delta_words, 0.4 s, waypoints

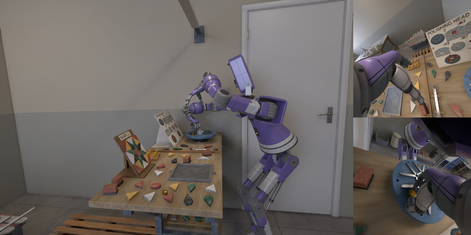R 158 408 1880, 0 100 0, 71 0 -71, 11, tips 17 28 106, 18 63 107, 7 44 73, -10 40 65. L 128 137 1511, 0 100 0, 99 0 14, 96, tips 15 12 123, 21 -106 124, 4 -106 125, -13 -107 122. Base. Camera 480, -1 15 99, 100 5 0

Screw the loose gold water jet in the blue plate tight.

R away 2 cw 45 close 11t501511496i502488495m500500496r500500495 L right 0 B500500500
